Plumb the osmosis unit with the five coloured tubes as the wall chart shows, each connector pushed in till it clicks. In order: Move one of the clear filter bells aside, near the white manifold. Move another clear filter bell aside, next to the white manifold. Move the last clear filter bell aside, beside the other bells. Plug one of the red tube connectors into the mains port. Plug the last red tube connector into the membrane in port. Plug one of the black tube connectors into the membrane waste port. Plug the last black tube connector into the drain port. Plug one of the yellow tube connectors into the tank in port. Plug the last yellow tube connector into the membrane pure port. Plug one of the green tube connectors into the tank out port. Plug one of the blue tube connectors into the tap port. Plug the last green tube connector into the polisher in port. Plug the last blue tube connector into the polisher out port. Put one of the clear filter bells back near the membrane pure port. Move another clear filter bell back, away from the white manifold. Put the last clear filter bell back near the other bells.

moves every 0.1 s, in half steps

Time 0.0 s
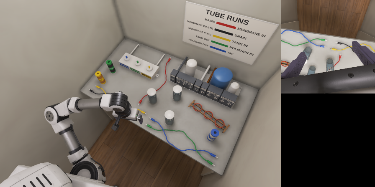C561 R452716327500600500402500520110e366687331

hold
R500494500
R500482500e500482500
R500466500e500464500
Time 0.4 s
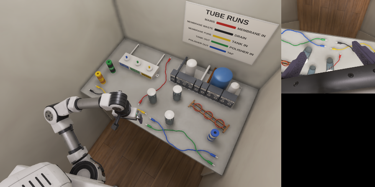C561 R452714327500600500402500520110e366686331

R500452500e500454500
R500448500e503454499
R500454500e501456498
R500460500e500460500
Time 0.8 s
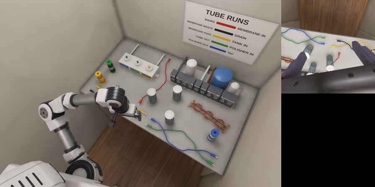C561 R452703327501600500402500520110e366676331

R500462500e499460502
R500468500e496462503
hold
hold
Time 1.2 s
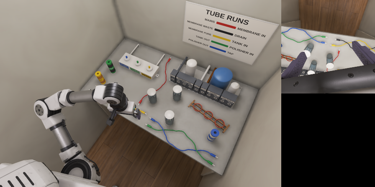C561 R452698327500600500402500520110e366669331

hold
hold
hold
R500498500
B506497500
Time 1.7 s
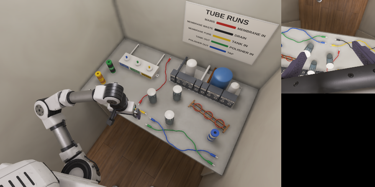C561 R452698327501600500402500520110e366669331

B516490500
B529483500
B540477500
B548472500
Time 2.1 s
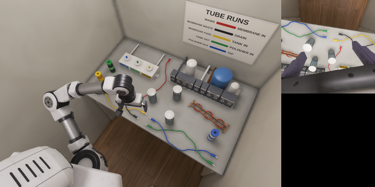C561 R462698338501600500402501520110e374669340

B552469500
B553469500
B550471500
B544475500
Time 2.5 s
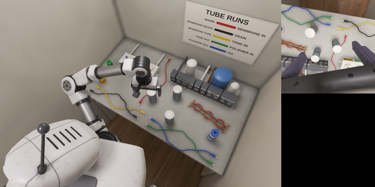C561 R480698357500600500402500520110e391669359

B535480500
B524486500
B511494500
hold
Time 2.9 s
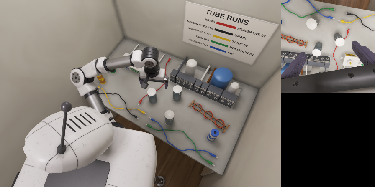C561 R486699365500600500402500520110e400669369

hold
hold
hold
hold
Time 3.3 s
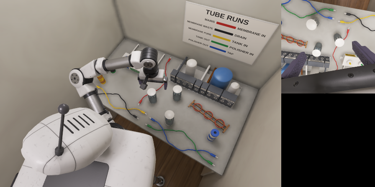C561 R486698364500600500402500520110e399669369

hold
R503510495497492501485
R509524491495484502500
R518542486491472500500
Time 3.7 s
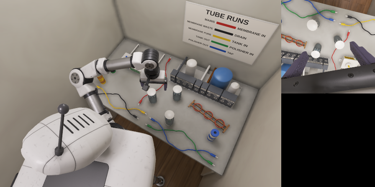C561 R487702363500600498401500512095e400669369

R523558480487460500500e507518514
R529574472483448499500e509534524
R534584470481440498500e510550531
R538588467480436495500e503558530
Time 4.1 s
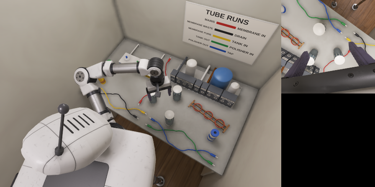C561 R493718357504599486404500473095e402675373

R540588468480436491500e495552520
R540586468481436489500e486534507
R539584470484438488500
R536576475486444487500
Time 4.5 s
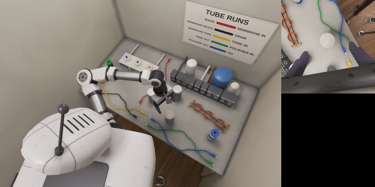C561 R502736351520595478426500433095e400683376

R532564480488452488500
R522546486494466490500
R515530492496478494500
R506514496497488496500
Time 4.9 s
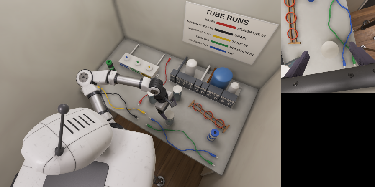C561 R506745348530593479443500418095e399685376

R503504499
hold
R500500500
R500502500
R500514500
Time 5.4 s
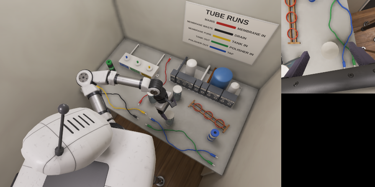C561 R506747348531593479444499417095e399686376

R500530500
R503550499503500499500
R503564499
R503566499
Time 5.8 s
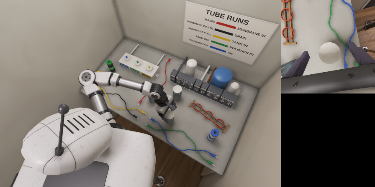C561 R506757348531593480444501417095e400689377

R501562498
R501556498
R500548500
R500540500
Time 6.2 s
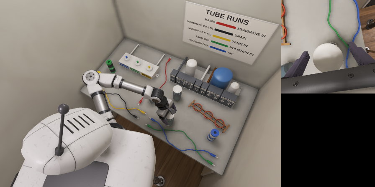C561 R507770347531593479444501417095e403694380

R500532500
R500520500
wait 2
R500498500500500500460
hold
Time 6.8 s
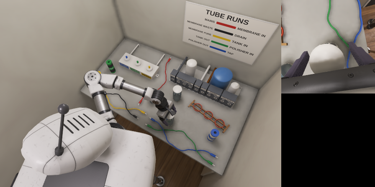C561 R507772347531593480444501417095e403696380

hold
hold
hold
hold
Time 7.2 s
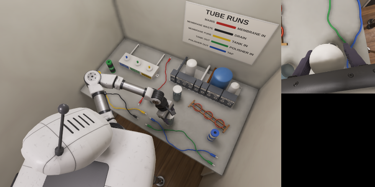C561 R507772347531593480444501417064e403695380

hold
hold
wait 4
R496482503
R490462506
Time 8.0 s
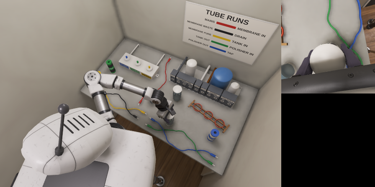C561 R506771348531593480444501417060e402695380

R469444519
R446436534
R423448550
R407468560
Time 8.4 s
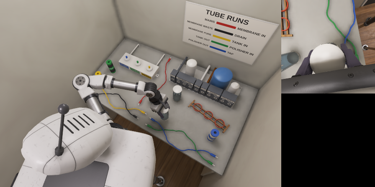C561 R496759355531593480444501417060e388691371

R400486566
R398496567
R397500568
R399502569
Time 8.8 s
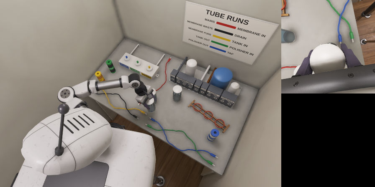C561 R475757369531593480444501417060e369696356

R400502572
R402502576
R405500579
R408500583499500502500
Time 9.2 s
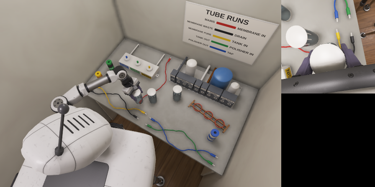C561 R454757385531593479444501417060e361700346

R412502587
R415502590500500500500
R417502591
R419502592
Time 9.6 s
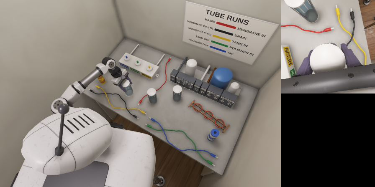C561 R436757404532592479444500417060e361703346

R420502595
R422504596
R420506595
R421510593
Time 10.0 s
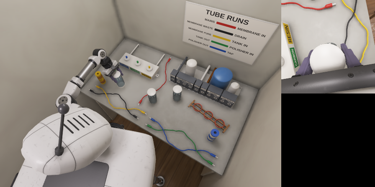C561 R419757424532592479444500417060e365705353

R428520587
R438532575
R461540550
R481540526
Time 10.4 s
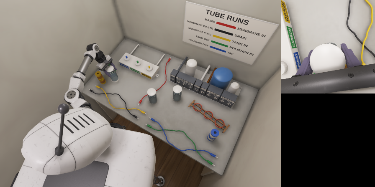C561 R406763439532592479444501417060e373709362

R495526511
R500510504499500502500
hold
hold
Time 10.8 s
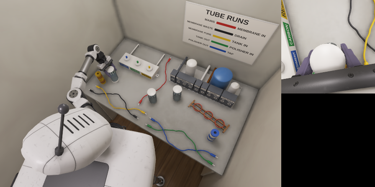C561 R406766440531593479444500417060e375710363

R501510498
R501522498
R501528498
R502524501500500500522
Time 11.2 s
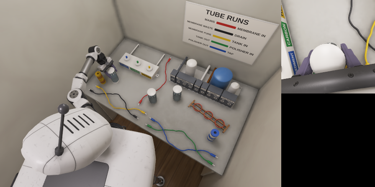C561 R406770440531593479444500417060e374712363

R502516501
R500506500
hold
hold
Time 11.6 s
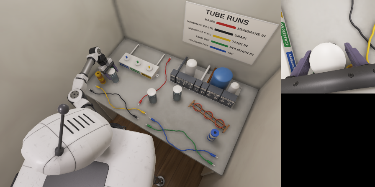C561 R406772440531593479444500417082e375713363

hold
hold
hold
R500496500
R500482500
